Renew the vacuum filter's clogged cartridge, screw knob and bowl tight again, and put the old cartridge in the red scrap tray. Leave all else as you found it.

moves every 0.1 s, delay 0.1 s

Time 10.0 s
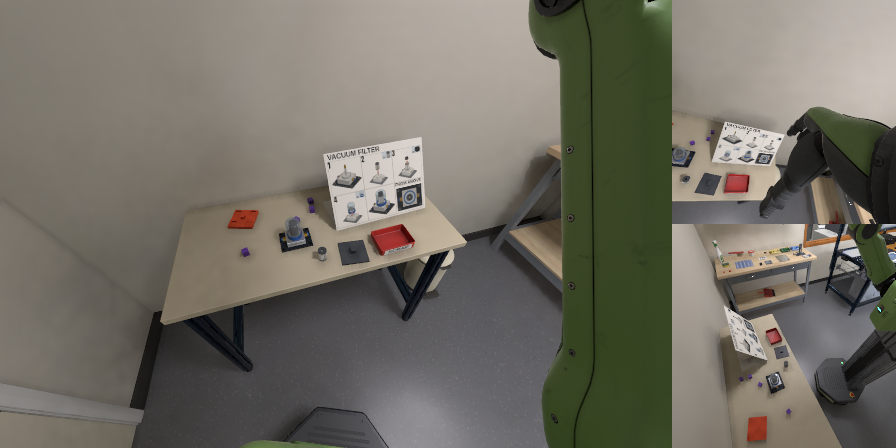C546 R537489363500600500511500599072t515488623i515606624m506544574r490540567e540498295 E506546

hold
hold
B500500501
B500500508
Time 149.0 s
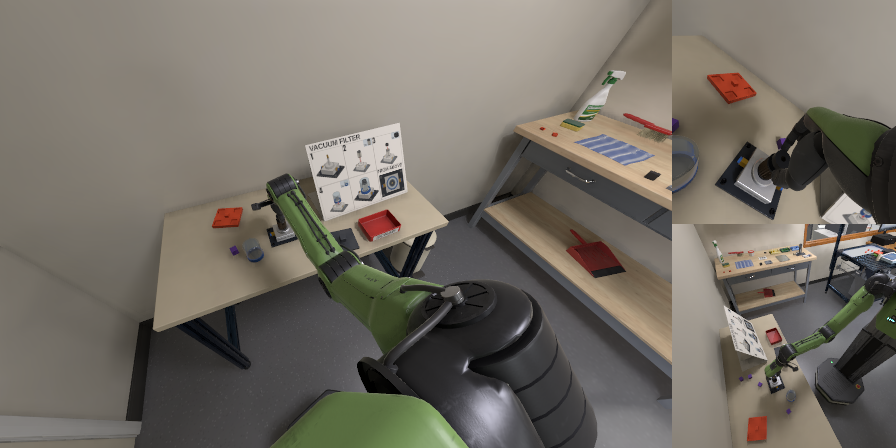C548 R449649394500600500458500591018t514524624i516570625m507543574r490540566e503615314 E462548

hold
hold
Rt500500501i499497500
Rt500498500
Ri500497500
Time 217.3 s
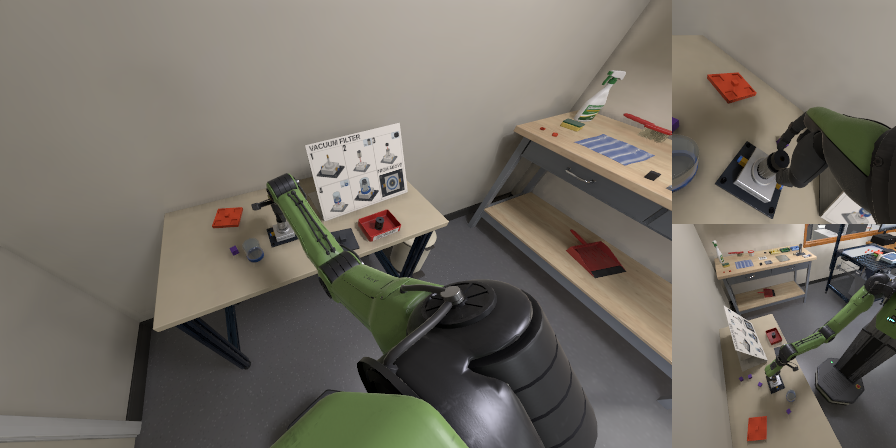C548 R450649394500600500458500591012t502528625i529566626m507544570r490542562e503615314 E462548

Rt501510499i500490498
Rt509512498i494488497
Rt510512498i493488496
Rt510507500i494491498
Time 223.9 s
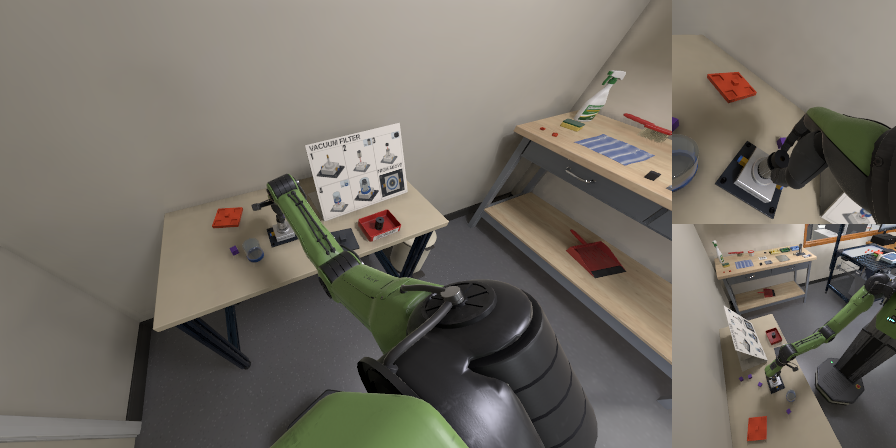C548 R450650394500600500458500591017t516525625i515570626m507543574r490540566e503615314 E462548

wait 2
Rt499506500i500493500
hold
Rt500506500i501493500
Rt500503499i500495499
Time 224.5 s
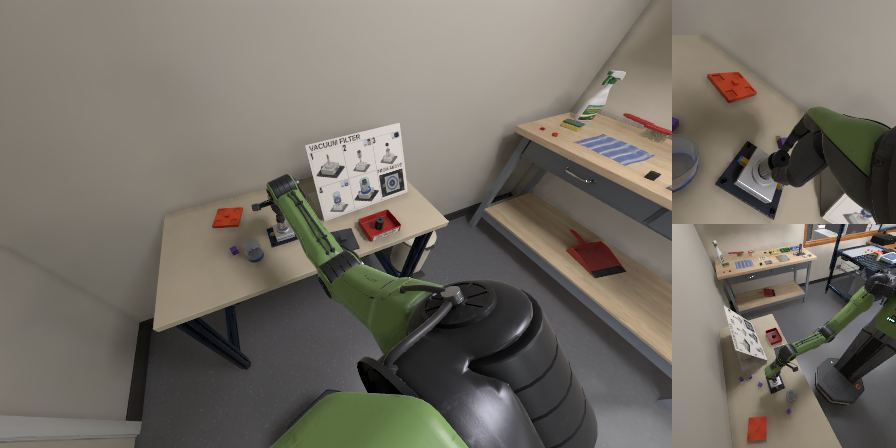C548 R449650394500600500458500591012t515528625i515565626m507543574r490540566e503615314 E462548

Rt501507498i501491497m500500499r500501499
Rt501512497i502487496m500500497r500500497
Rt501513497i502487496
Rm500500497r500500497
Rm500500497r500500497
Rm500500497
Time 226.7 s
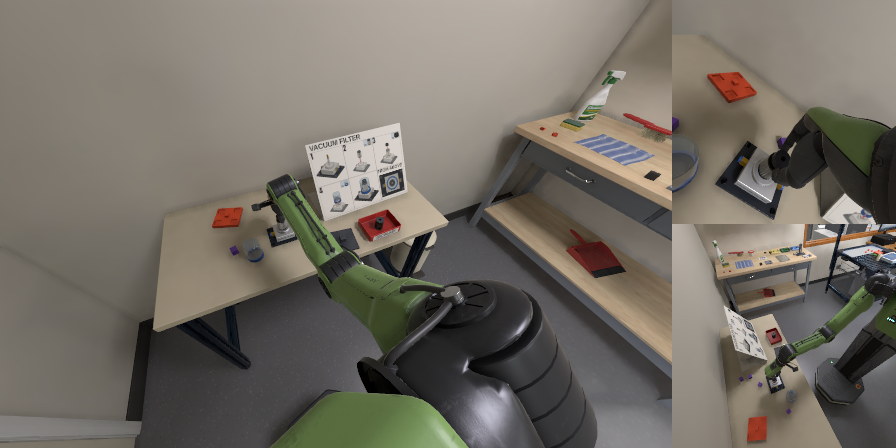C548 R449650394500600500458500591017t512524625i518568626m506544566r490542559e503615314 E462548

Rt488508500i512492500m500500502r500499502
Rt496509500i505492499
Rt504511499i497490498m500500501
Rt510513499i493488497m500500501
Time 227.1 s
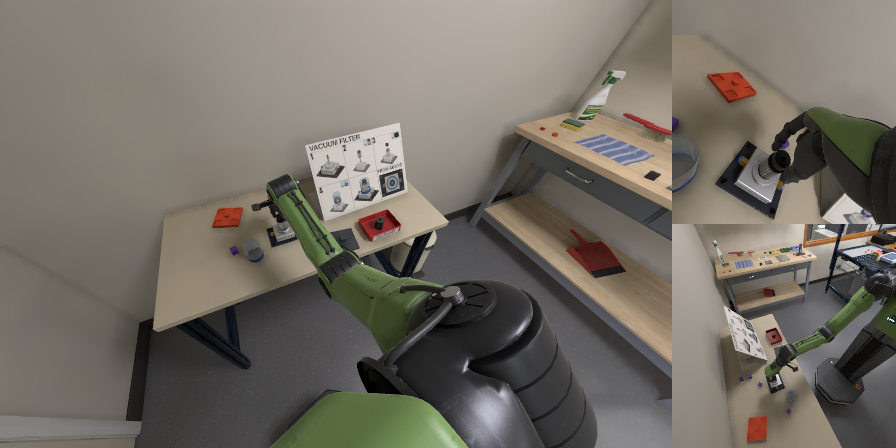C548 R449650394500600500458500591004t499533625i531560625m506544568r490541561e503615314 E462548

Rt511508500r500500501
hold
Rt511507499i494491497
Rt511508498m500500501
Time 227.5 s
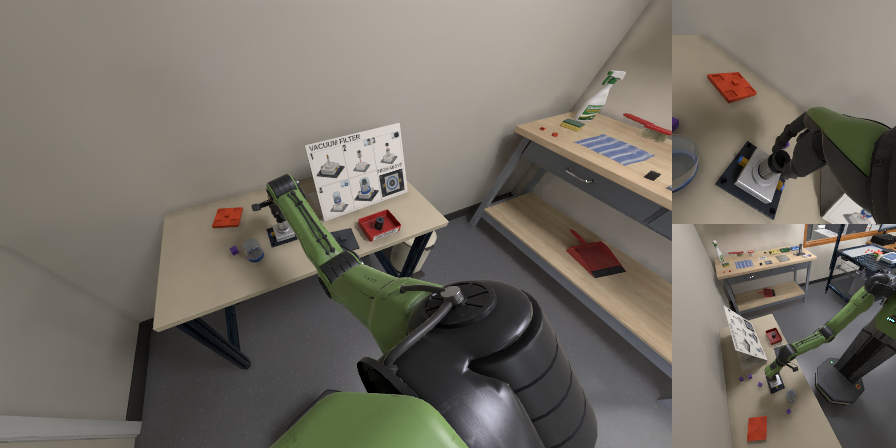C548 R449650394500600500458500591003t502534625i528559626m506544569r490541562e503615314 E462548

Rt512508498i493491496
Rt512509497i493491496
Rt513510497i494490496
Ri495489496
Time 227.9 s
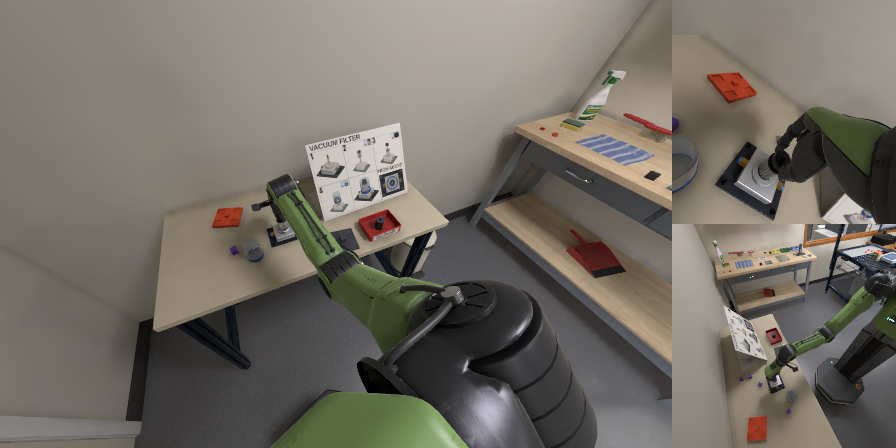C548 R449650394500600500458500591009t508530625i521562626m506544570r490541562e503615314 E462548

Rt510513496i497488496
Rt504500500i497501500
Rt502498500i498503500
Rt501496500i499505500
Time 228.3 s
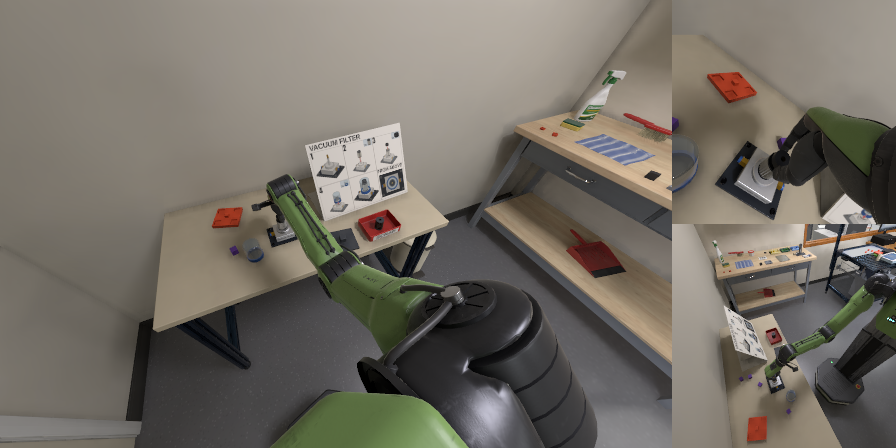C548 R449650394500600500458500591013t514527625i516565626m506544570r490541562e503615314 E462548

Rt498497499i502503499
Rt492499500i508501500
Rt487504500i513496500
Rt486507500i513493500
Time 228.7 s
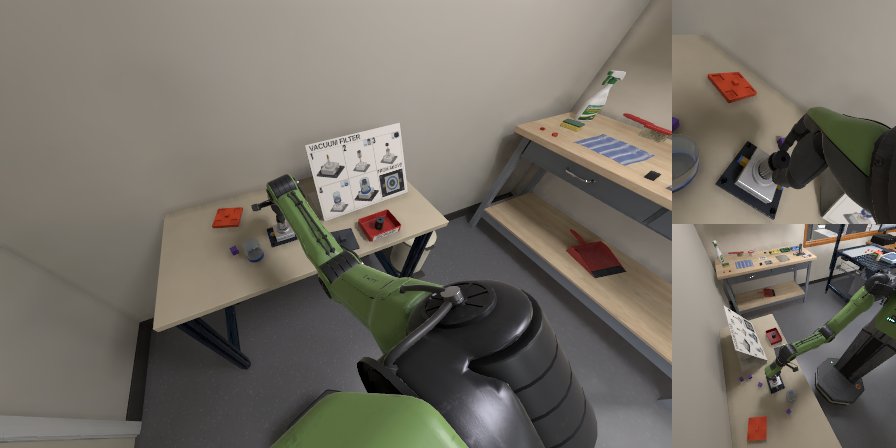C548 R449650394500600500458500591017t509524625i521568626m506544570r490541562e503615314 E462548

Rt492509500i508492500
Rt501510500i500491499
Rt508512499i494488497
Rt510512499i493488496
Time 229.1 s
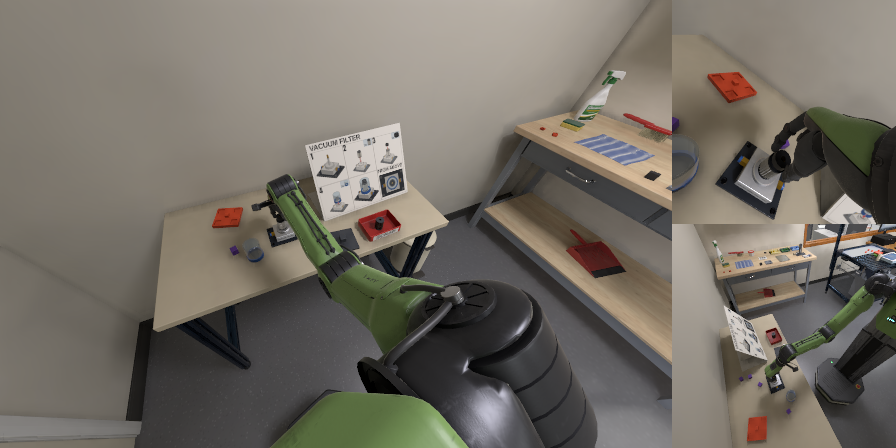C548 R449650394500600500458500591003t500534625i530559626m506544570r490541562e503615314 E462548

Rt511507499i494491497
Rt511507499
Rt511507499i494491497
Rt512508498i494491496
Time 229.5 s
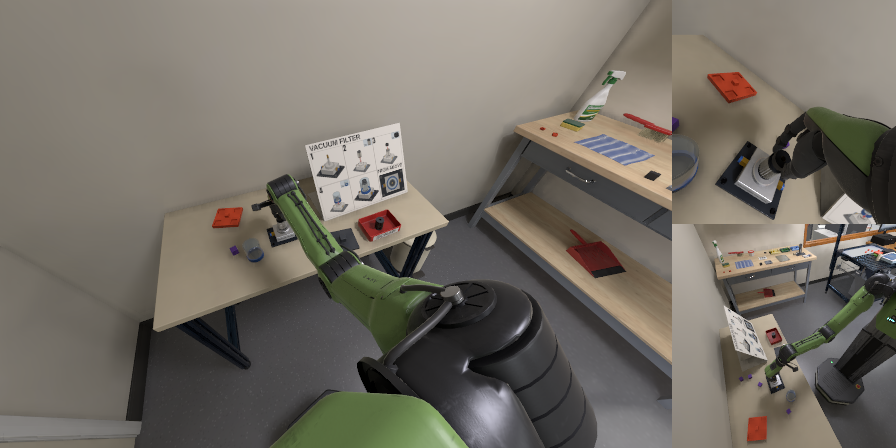C548 R449650394500600500458500591004t503533625i527559626m506544570r490541562e503615314 E462548

Rt512509498i493491496
Rt513510497i494490496
Ri495489496
Rt511513496i497488496
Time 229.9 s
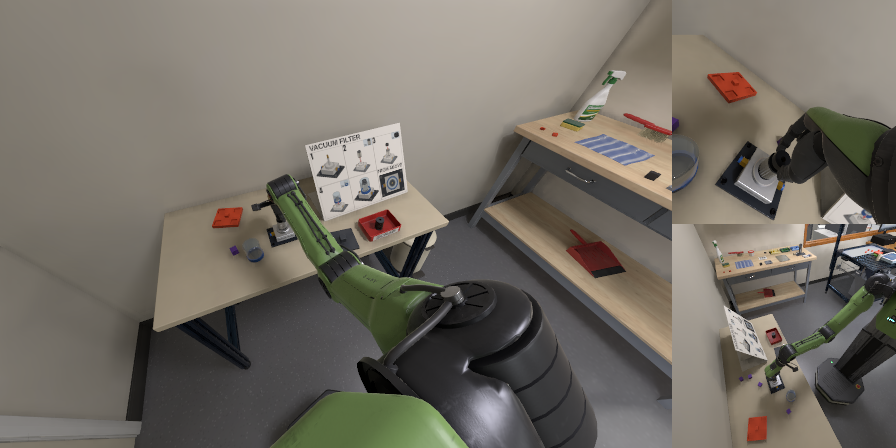C548 R449650394500600500458500591010t509529625i520563626m506544570r490541562e503615314 E462548

Ri498488496
Rt503499500i497502500
Rt502496500i499504500
Rt500496500i501504500
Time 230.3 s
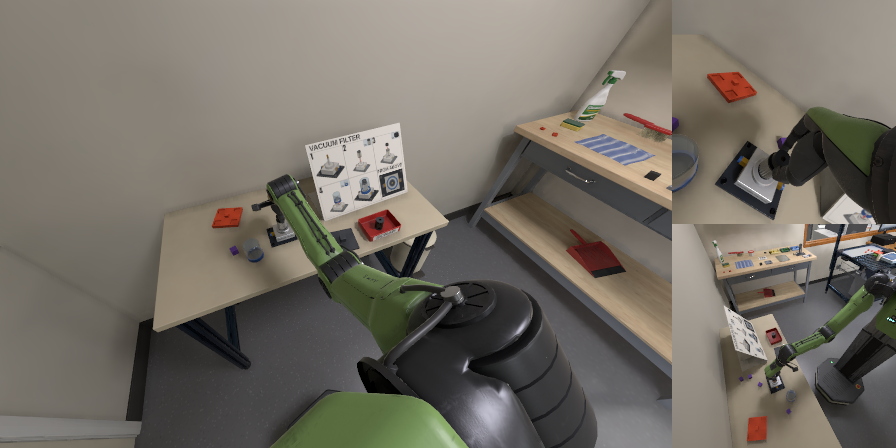C548 R449650394500600500458500591014t514526625i515566626m506544570r490541562e503615314 E462548

Rt495498500i506502500
Rt488502500i511498500
Rt485507500i513494500
Rt489509499i510492499
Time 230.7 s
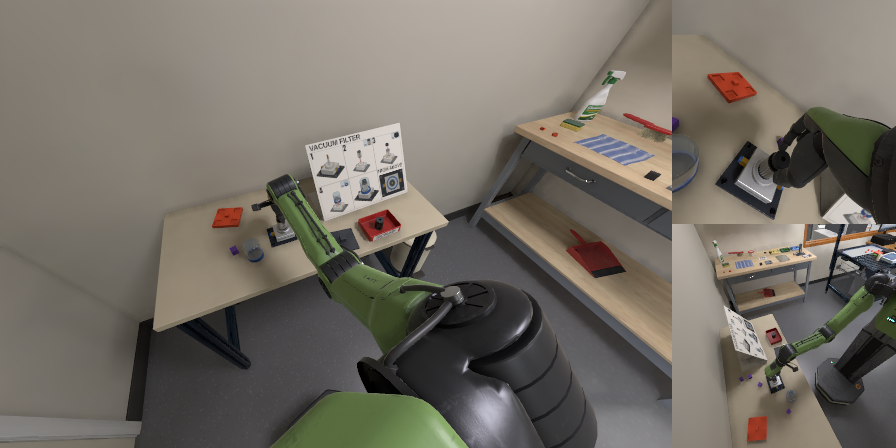C548 R449650394500600500458500591016t506525625i524567626m506544570r490541562e503615314 E462548

Rt497510499i503492499
Rt506511499i496490498
Rt510512499i493488497
Rt511508500i494490497
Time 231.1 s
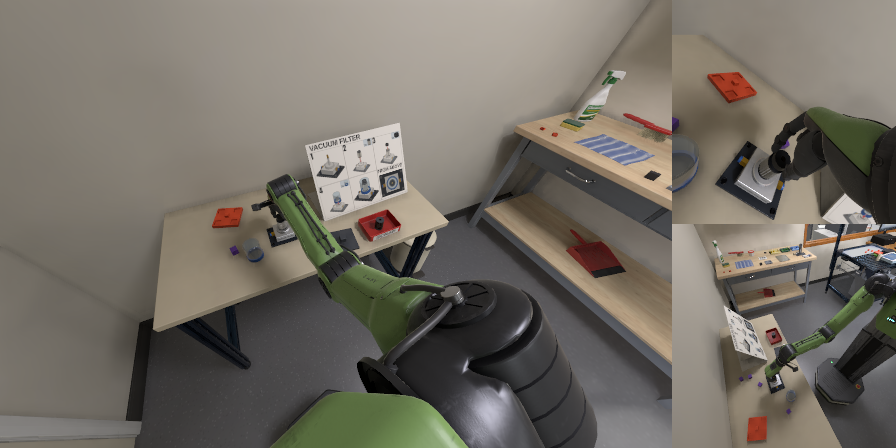C548 R449650394500600500458500591002t500534625i529559626m506544570r490541562e503615314 E462548

Rt511507500
Rt511507499i494491497
Rt512508498i494491496
Rt512509498i493491496
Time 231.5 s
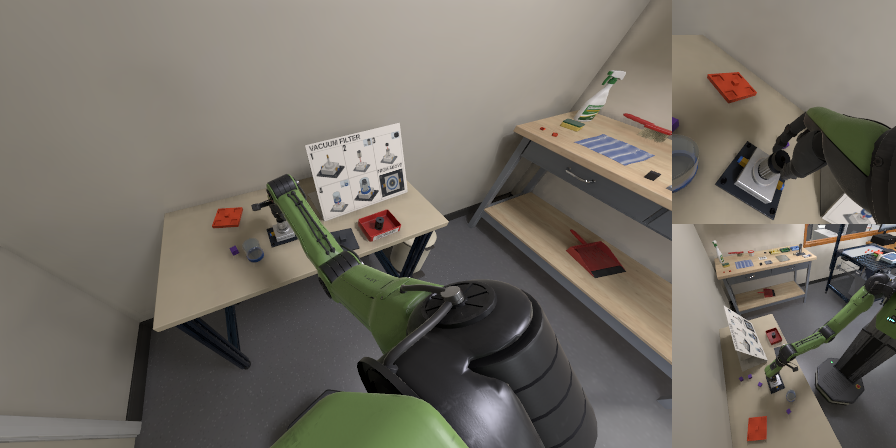C548 R449650394500600500458500591005t503532625i526560626m506544570r490541562e503615314 E462548

Rt513510497i494490496
Rt513511497i494489496
Ri495488496
Rt511514496
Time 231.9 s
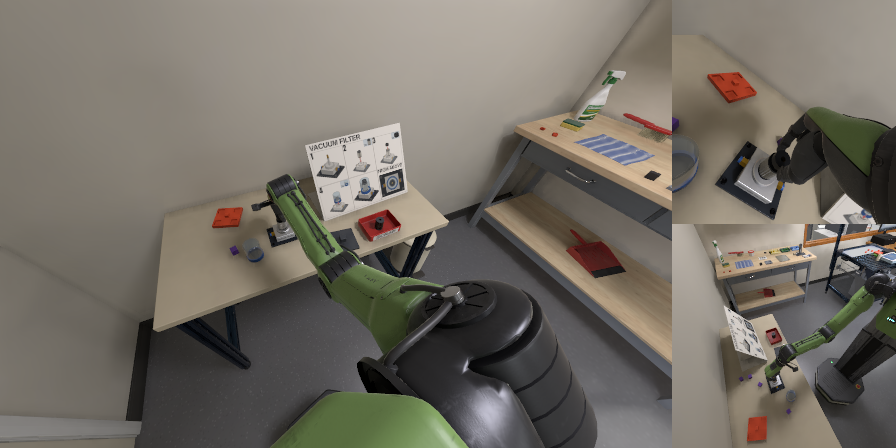C548 R449650394500600500458500591011t509528625i519564626m506544570r490541562e503615314 E462548

Rt504500499i497500499
Rt502497500i499503500
Rt501496500i500504500
Rt498498500i504502500
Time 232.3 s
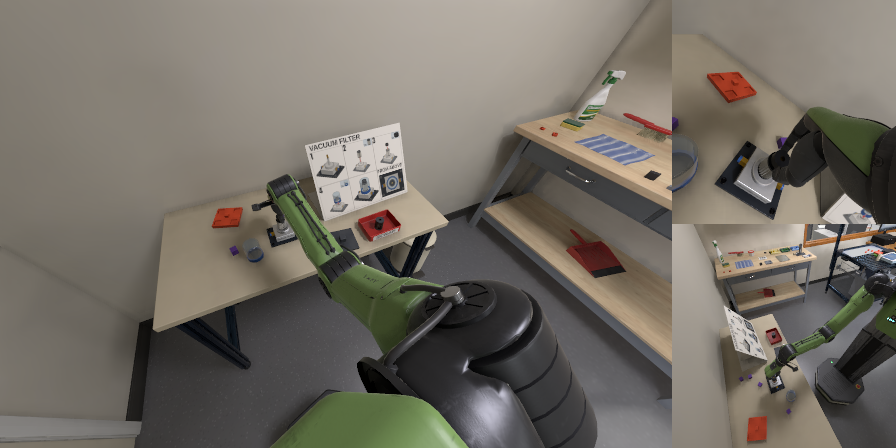C548 R449650394500600500458500591015t514525625i515567626m506544570r490541562e503615314 E462548

Rt491501500i509499500
Rt486505500i513495500
Rt486507500i512493500
Rt493508499i506492499
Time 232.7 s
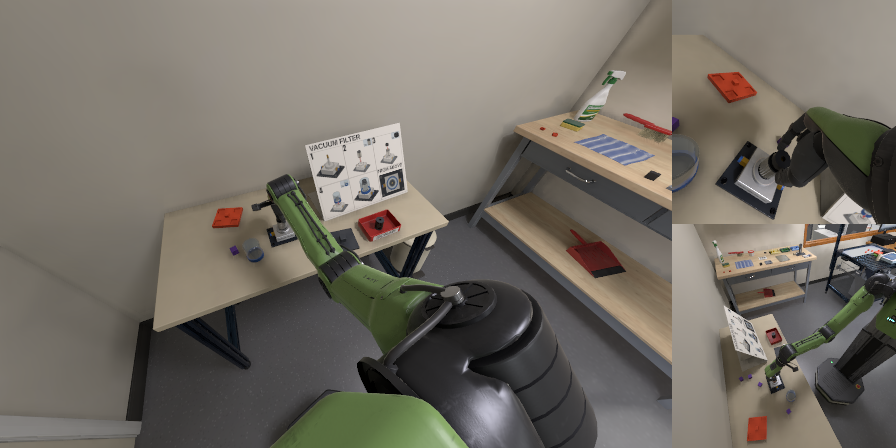C548 R449650394500600500458500591013t503527625i527565626m506544570r490541562e503615314 E462548

Rt503510499i499491498
Rt509513499i494488497
Rt510512499i493488497
Rt511507500i494491497
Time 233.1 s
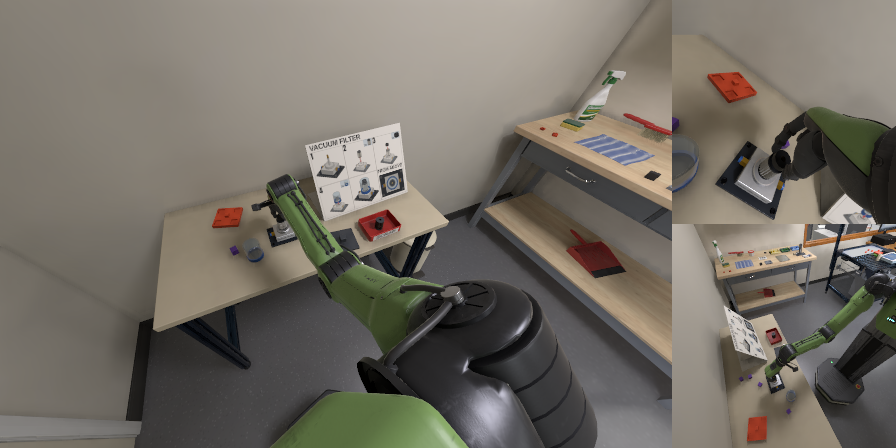C548 R449650394500600500458500591002t500534625i529558626m506544570r490541562e503615314 E462548

Rt511507500
Rt512508499i494491496
R500500500t512509498i494491496
Rt512510497i493490496
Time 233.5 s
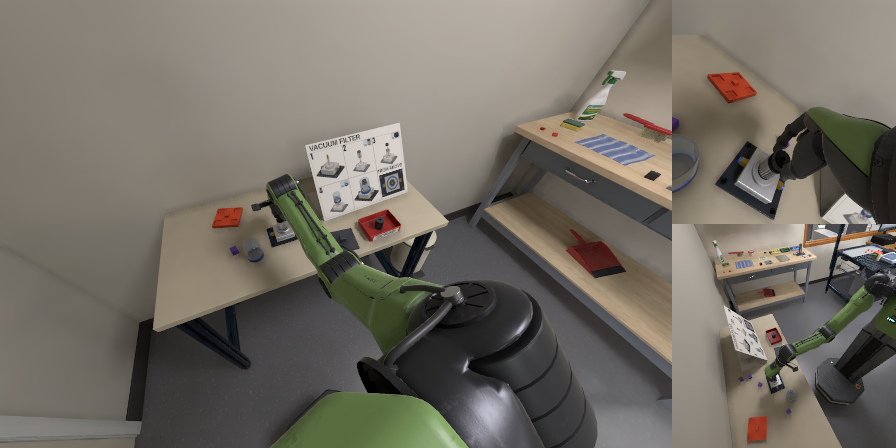C548 R449650394500600500458500591006t504532626i526561626m506544570r490541562e503615314 E462548

Rt512511497i494489496
Rt511512496i495488496
Ri496488496
Rt508514496
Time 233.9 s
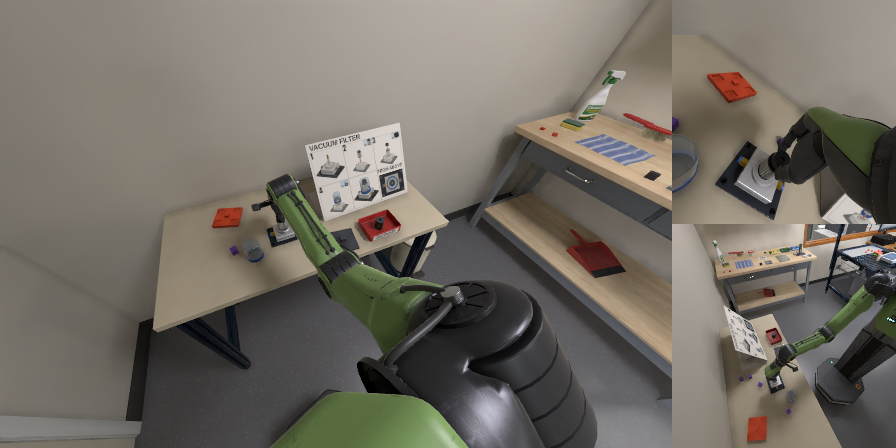C548 R449650394500600500458500591011t512528625i518564626m506544570r490541562e503615314 E462548

Rt501498500i498502500
Rt500495500i500505500
Rt498496500i502504500
Rt493499500i507502500
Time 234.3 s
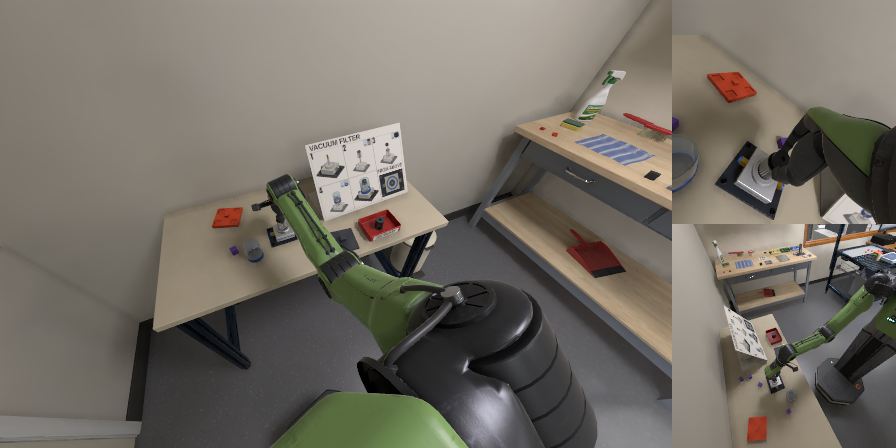C548 R449650394500600500458500591016t514525625i515567626m506544570r490541562e503615314 E462548

Rt487503500i512497500
Rt486507500i514493500
Rt491508499i509492499
Rt499510499i501491499
